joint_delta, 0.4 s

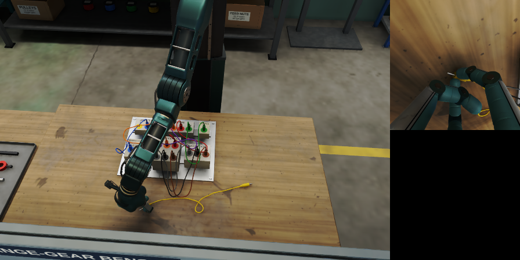R joints 27 33 43 -19 -54 -138, 501 -229 856, -10 18 -98, -47 86 21, 19, tips 0 29 105, 10 6 150, -10 6 150. Torso joints 825. Base. Camera 988 -69 1866, -63 3 -77, 5 100 0

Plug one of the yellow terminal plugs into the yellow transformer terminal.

R500500500500500500513t500500501i509505499m491505499
